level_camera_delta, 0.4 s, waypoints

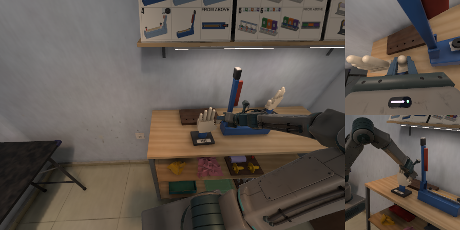R 289 527 570, -36 61 70, 90 43 9, 23. Base. Camera 704, 0 66 75, 100 0 0

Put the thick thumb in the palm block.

R496508499500500500477 B500500500
